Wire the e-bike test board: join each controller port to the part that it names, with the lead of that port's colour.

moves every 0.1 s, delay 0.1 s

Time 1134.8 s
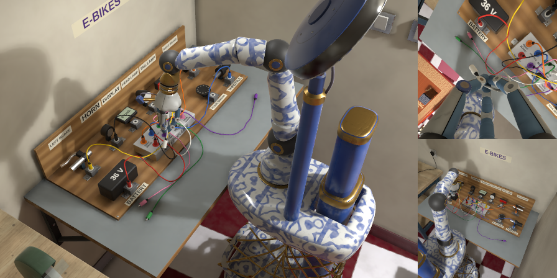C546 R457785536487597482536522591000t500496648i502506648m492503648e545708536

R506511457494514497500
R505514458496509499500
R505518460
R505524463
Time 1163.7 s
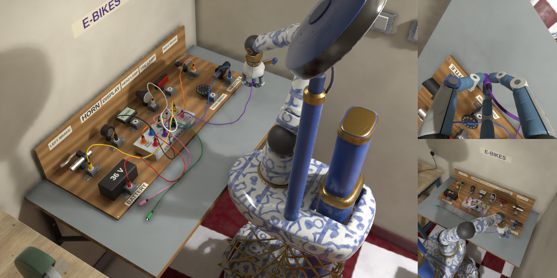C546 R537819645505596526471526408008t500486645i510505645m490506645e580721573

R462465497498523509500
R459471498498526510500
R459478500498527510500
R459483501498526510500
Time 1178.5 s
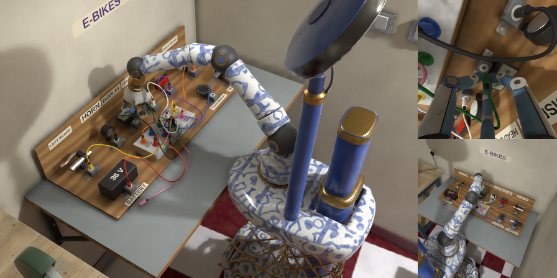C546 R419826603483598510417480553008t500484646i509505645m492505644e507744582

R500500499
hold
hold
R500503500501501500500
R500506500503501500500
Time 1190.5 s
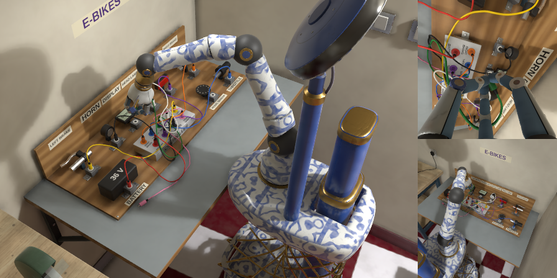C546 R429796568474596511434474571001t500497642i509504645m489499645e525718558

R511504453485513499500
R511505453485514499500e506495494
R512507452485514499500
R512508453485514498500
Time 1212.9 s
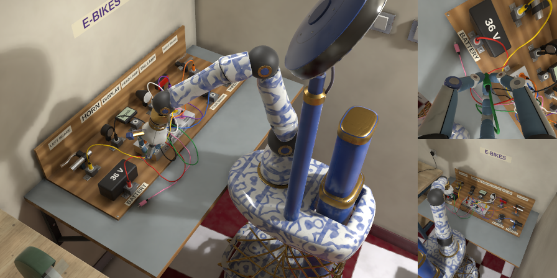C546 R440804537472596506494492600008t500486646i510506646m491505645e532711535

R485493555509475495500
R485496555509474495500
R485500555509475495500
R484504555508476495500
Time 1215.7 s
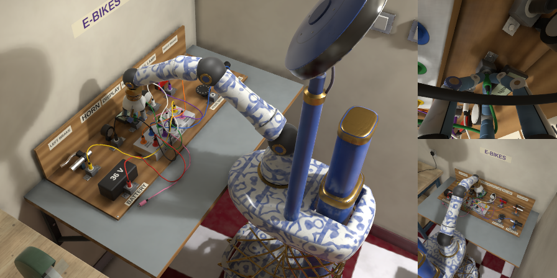C546 R419832602489597521418480553008t500486646i509507646m490505645e496740561

hold
R500504500t500518490i477485483m523488484
R500507500t500522487i472483478m527485479
R500511500t500523486i472482477m528485478
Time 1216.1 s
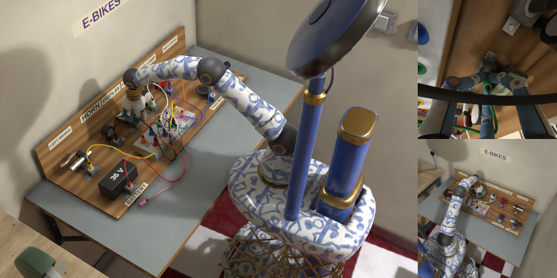C546 R419832602489597521418480553008t500486646i509507646m490505645e496741561

R500514500
R500515500500500499500
hold
R500514501
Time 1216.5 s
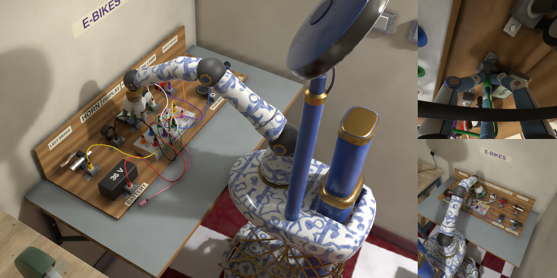C546 R419833602489597521418479553007t500487645i507508645m491505645e495741561

hold
hold
R499516501
R499517501
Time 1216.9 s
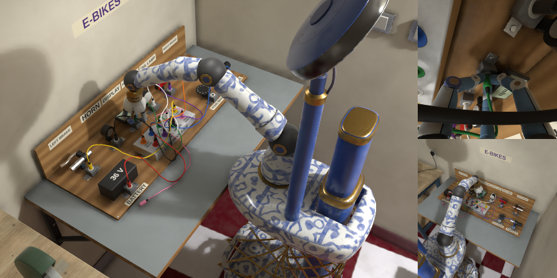C546 R419833602488597521418478553007t500488645i507508645m491505645e496741561

R499518501
hold
hold
R499520502
R499521502
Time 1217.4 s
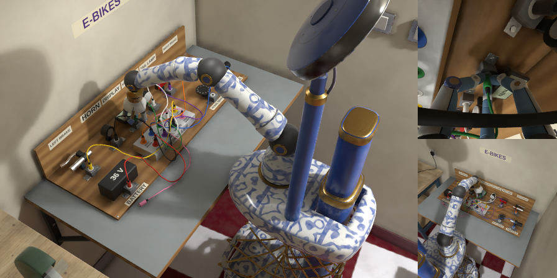C546 R419833602488597522418478553007t500488645i507509645m491506645e496741561

R499522502
hold
R499521502
hold
R499519502t500520489i476481480m527484480
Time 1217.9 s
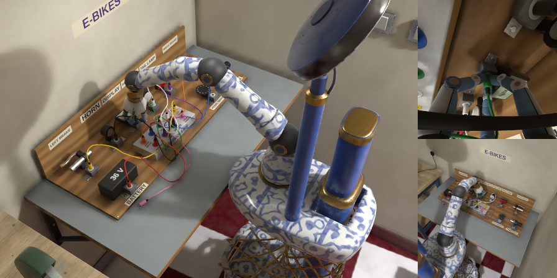C546 R419833602487597522418477552007t500488644i506509644m490506645e496741561

R499510502t500518490i478482482m525485482
R499501502t500517491i479483484m523486483
R499499502t500516491i480483484m522487484
Rt500516491i481484485m521488485
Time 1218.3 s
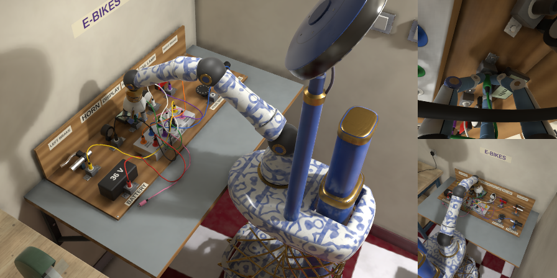C546 R419833602490597521417480553007t500487645i507508645m490505645e496741561

Rt500516491
Rt500516492i481485486m520489486
hold
R500500500t500511495i487489491m515492491
R500499500t500503499i498495498m504498498
Rt500498501i506500501m496503501
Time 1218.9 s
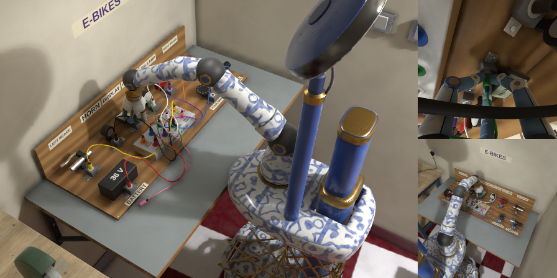C546 R419833602490597521418480553008t500486646i507508645m490505646e496741561

Rt500497501i507500501m495503501
Ri507500501m495503501
Ri505500501m498502501
Ri504501501
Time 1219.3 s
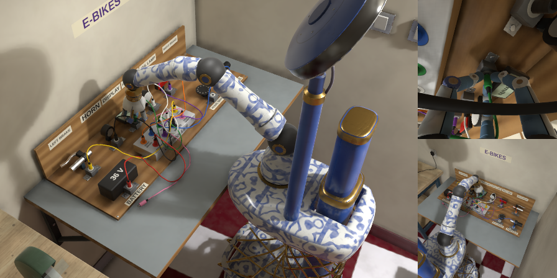C546 R419832602490597521418480553017t500483647i514508646m485508647e496741561

Rm501500500
hold
Ri501501500
R500500500500500501500
R501499500500499503500i500501501
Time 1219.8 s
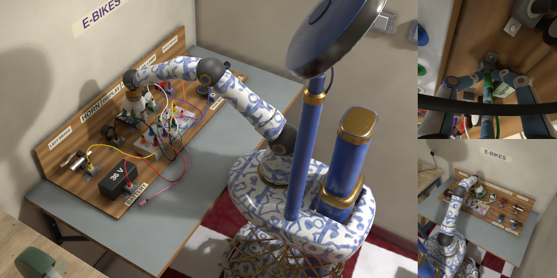C546 R419832602489597521418480553018t500483647i516508646m486509647e496741561

R501498500500499507500i500502501
R501497500499499510500i498501500
R501497501499498512500
R501497501500498511500
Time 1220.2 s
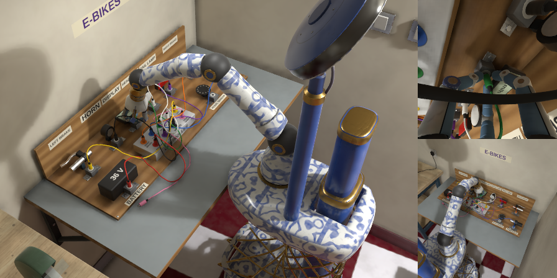C546 R419831602476595520420469551018t500483647i515509647m486509647e501735562

R501497500500499508500i499499500
R501499500
hold
R500500500
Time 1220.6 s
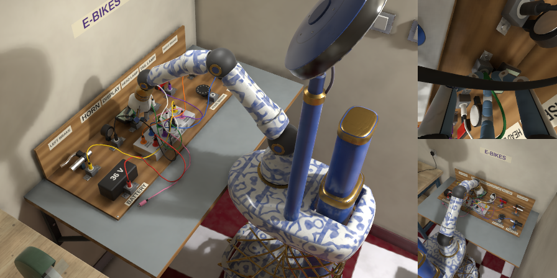C546 R419831602469593520422463551018t500483647i514508647m486509647e504733562

hold
Rt500503500i497498500m503498500
Rt500505500i495497500m505497500
Rt500505500m505497500
Rt500503499i496498498m504497498
Rt500507495i490494493m510494493
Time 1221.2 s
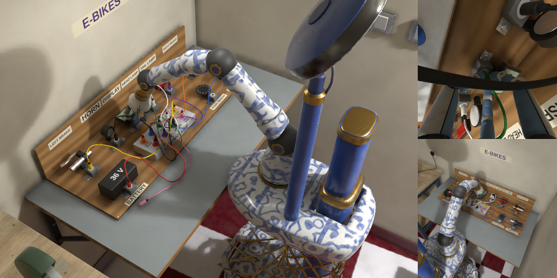C546 R419830602469593520422463551012t500486648i512507648m488507648e504733562

Rt500512493i484491489m516491489
Rt500513493i484491490
Ri485492491
hold
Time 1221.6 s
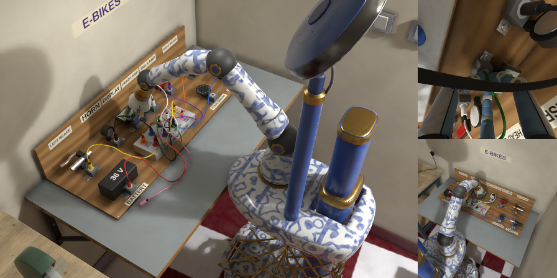C546 R419831602469593520422464551009t500486646i511506646m489506646e504733562

hold
Rm515492491
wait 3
R500502500t500519489i477488484m522487484
R500504500t500523486i472485478m528484478
R500507500t500523486m528484477
R500510501500499500500i472484478
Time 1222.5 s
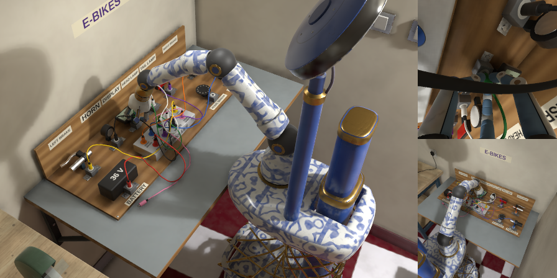C546 R419831602469593520422463551008t500488645i510506646m490507646e504733562

R500512501m528483477
R500515501
hold
R499513501
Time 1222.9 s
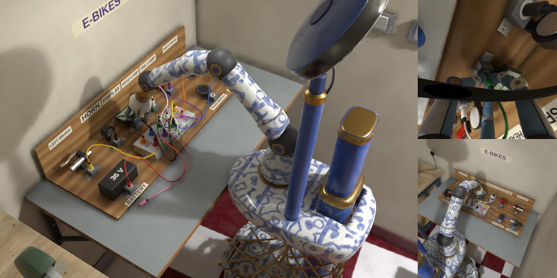C546 R419832602468593520422462550008t500490644i510507646m490508646e504733562

hold
R499512501
Rt500522486i469480473m531480473
R500512500t500523485i467479470m533478470
Rt500524484i467479469m534478469
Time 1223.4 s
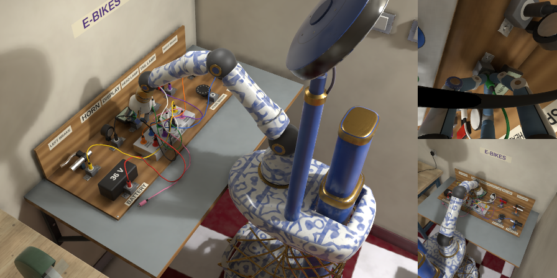C546 R419832602468593520422462550007t500491643i510508646m490508646e504733562

R500514500
R500516500
hold
hold
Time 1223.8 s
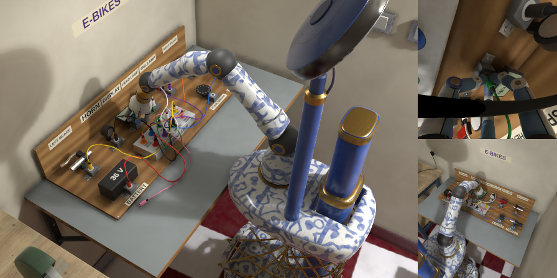C546 R419833602468593520422462550007t500493642i510508646m490510646e504733562

hold
Rt500527480i460475457m539473457
R500513500t500528478i459474454m540472454
Rt500529478i459474453m541472453
R500514500t500528478
R500516500
R500518501
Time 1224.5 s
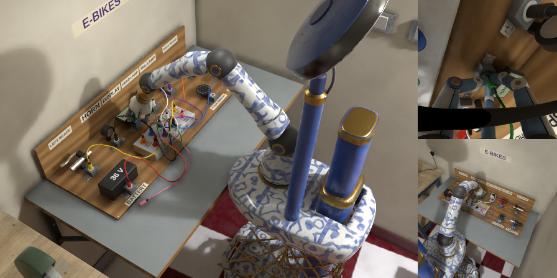C546 R419833602468592520422462550006t500494641i510508646m490511646e504733562

R500517501
hold
hold
R499507500t500515491i474484481m525482481
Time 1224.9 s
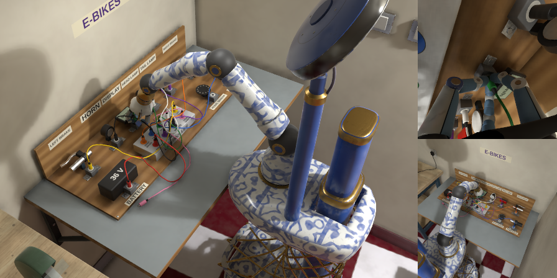C546 R420834602467592520422462550006t500494640i510508645m491511646e503733562

R500500500t500500499i499500500m501500500
R500499500t500499500i500501500m500501500
Rt500499499i500500499m500500499
Rm500500499
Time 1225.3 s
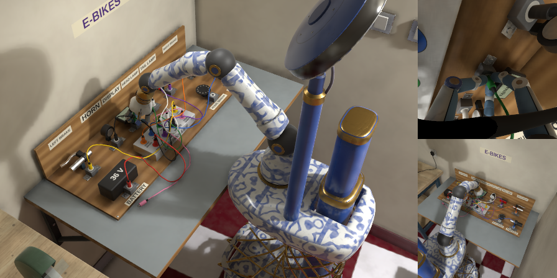C546 R420834602469593520422463550011t500491641i513509646m488512647e504733562

R500498500i499500499
R503486497
R507470492499501500500
R512457484497505501500t500501500i498499499m502499499
R513451476494511502500t500500501i501500500m500499500
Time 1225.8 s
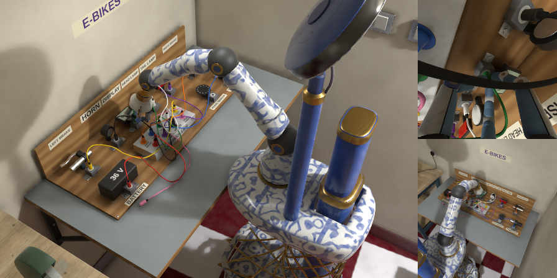C546 R422825599469593519423464552011t500492640i512509646m488512646e509727558

R512455465490518502500t500495504i503500501m497499501
R512463457486525502500t500493505m496498501
R510473453484529502500t500493504i503500501
R509482451483530501500t500495502
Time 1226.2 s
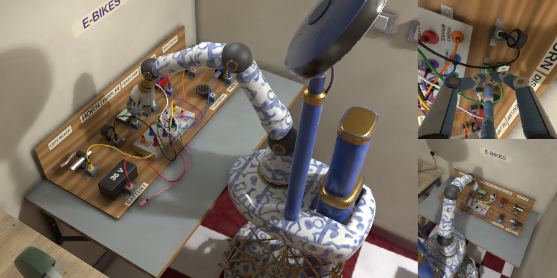C546 R427807584470594514443471577016t500487645i514509646m486510647e519718548

R508490452483530501500m499499500
R508495452484531500500t500498501
R508498454484531499500
R507501454484530499500
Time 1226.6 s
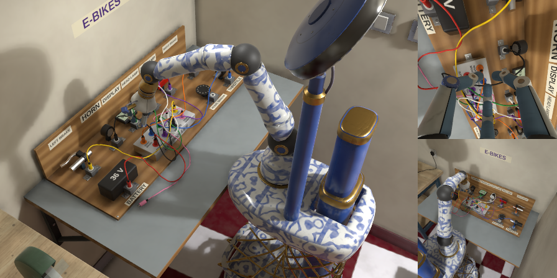C546 R430803563473596504485491598020t500482646i516509647m485509647e523715541

R507504454484530498500
R507506454485530497500
R508510453485530496500
R508514452485531495500
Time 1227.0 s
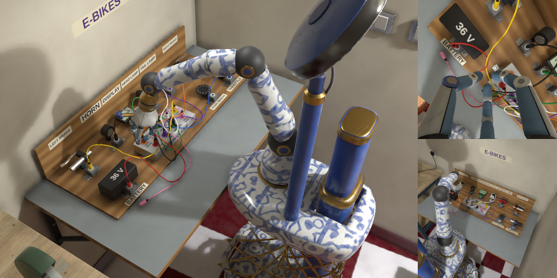C546 R433805542476597494530513595020t500482647i516509647m485509647e524714536

R508519451486531495500
R508524449487529495500
R508532452489523495500
R507538458492516496500
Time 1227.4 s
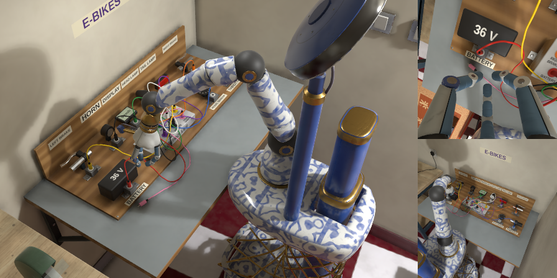C546 R437814520478597486568525569020t500482647i516509647m484509647e522715531

R505536471496508498500
R503529485
R501517495
hold
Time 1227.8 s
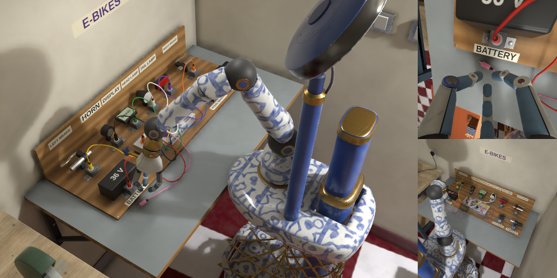C546 R439829510480596483576526560020t500482647i516509647m484509647e516718528

hold
R500499500
R500498500
R501492501500494500500
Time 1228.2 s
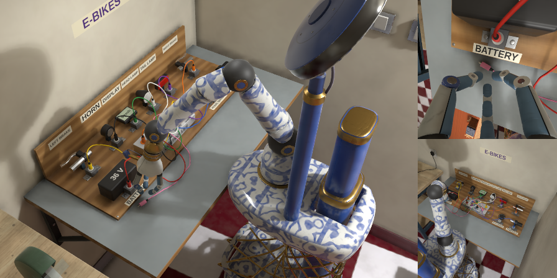C546 R439829509480596483576527560020t500482647i516509647m484509647e516718528

R502485503500488500500
R504483508500482499500
R506486513500478499500
R508497515500476500500
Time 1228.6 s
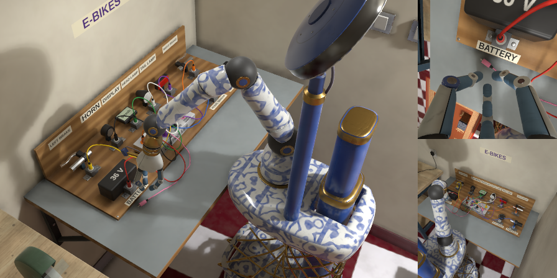C546 R440823511484596479562526574020t500482647i516509647m484509647e518717532

R509509515499477500500
R506516510499483500500
R503517505500490500500
R501511501
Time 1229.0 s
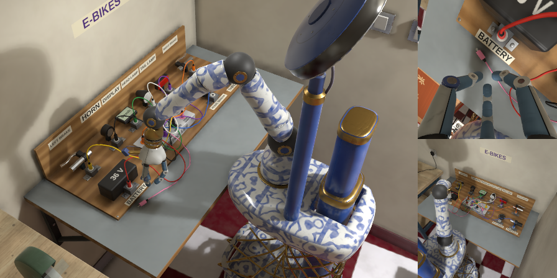C546 R443827517490596474538527588020t500482647i516509647m484509647e515719536

R500503501500499500500
R500500501
hold
R500498500500499500500
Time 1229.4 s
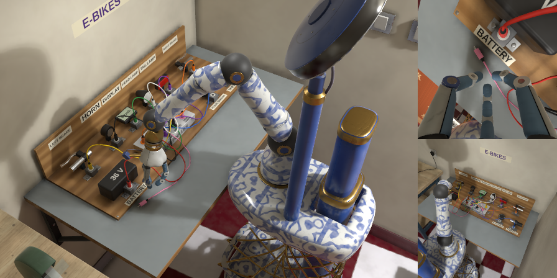C546 R443829517491596474536527589020t500482647i516509647m484509647e514719536

R500485500501492500500
R500470501502483500500
R500461502503475500500
R500458504503469500500
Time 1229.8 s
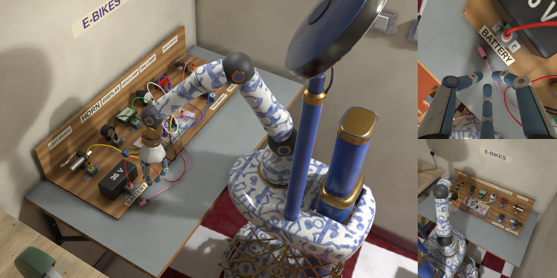C546 R443820517495597475520526595020t500482647i516509647m484509647e517717537

R500459507502466499500
R500466510501465498500
R501493513500465498500
R501521515499465498500
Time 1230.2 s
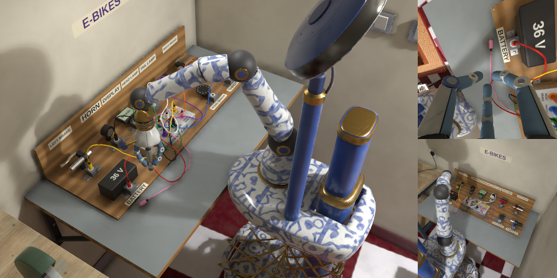C546 R444805521507597478471523593020t500482647i516509647m484509647e516719539

R500540512497465498500e472519515
R500548507497468498500
R500544503498479499500
R500533500499491500500
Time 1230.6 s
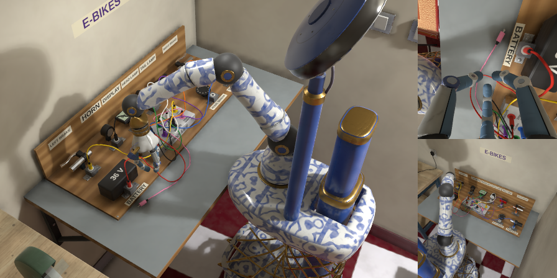C546 R444822525520596481432528568020t500482647i516509647m484509647e504727544

R500518500
R500506501500499500500
hold
hold
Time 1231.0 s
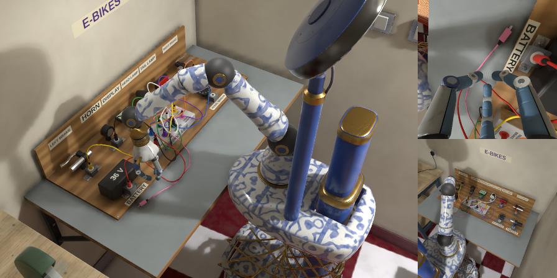C546 R444829525521596481429529564020t500482647i516509647m484509647e502729544

hold
hold
R500487499500492502500
R501473499501483503500
R502465499501475503500
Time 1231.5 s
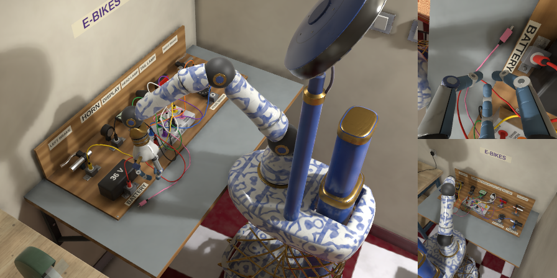C546 R444825525521596483423527558020t500482647i516509647m484509647e504727543

R502464498501470503500
R502465498502467503500
R504468496502466502500
R507478494501467500500
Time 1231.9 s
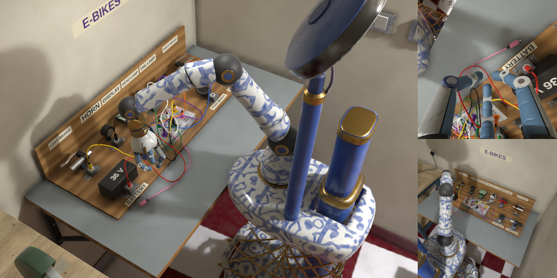C546 R445810525521598495404521519020t500482647i516509647m484509647e509723541

R509491493501467499500
R509509493502467498500
R507526494502467497500
R504538496501467496500
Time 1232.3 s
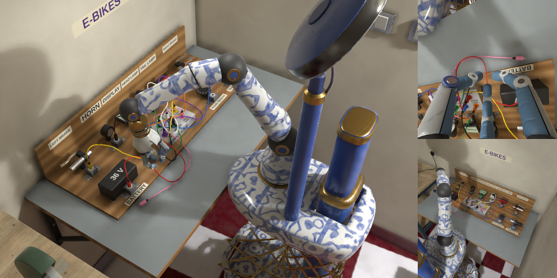C546 R449809522522597507407523471020t500482647i516509647m484509647e509723539

R503541496501469496500
R502538497501479497500
R501531498500491499500
R500517500500498500500
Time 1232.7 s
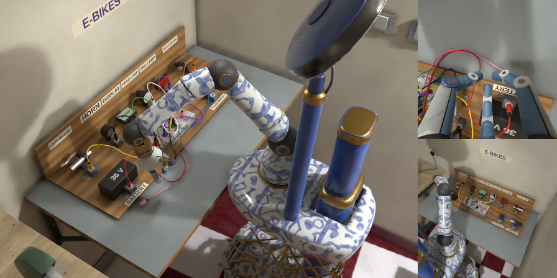C546 R450826521522596517426528439020t500482647i516509647m484509647e502728539

R501505500
R500500500500500501500
R500499500
R498498498
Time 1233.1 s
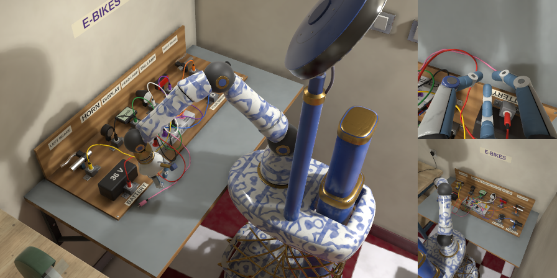C546 R450829521522596517426528439020t500482647i516509647m484509647e502728539

R485493487
R473488478
R480491483500500499500
R493497494
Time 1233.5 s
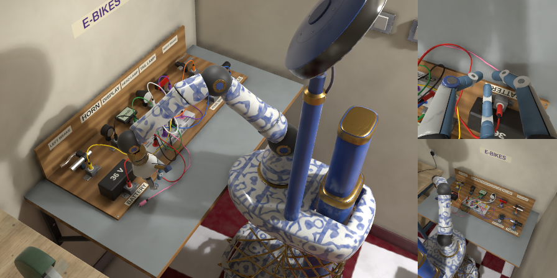C546 R443826515522596517426528439020t500482647i516509647m484509647e497733535

hold
hold
R495489495500501500500
R488481489500503500500
